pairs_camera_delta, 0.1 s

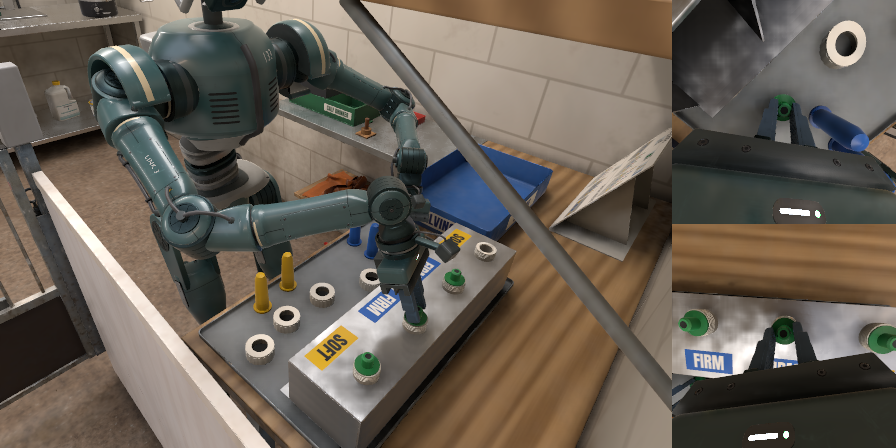R 136 144 730, 28 86 43, -43 51 -75, 26. L 157 55 1047, -8 96 27, -99 -10 7, 18. Base. Camera 690, 5 -81 -58

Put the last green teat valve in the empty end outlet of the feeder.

R: position x=+0 y=-2 z=-1 rotation rx=+0.0 ry=+0.3 rz=-0.1 grip=+4 | L: position x=+8 y=-19 z=-18 rotation rx=+0.2 ry=-3.0 rz=-2.2 grip=-5 | base forward=+0 left=+0 turn_left=+0.0
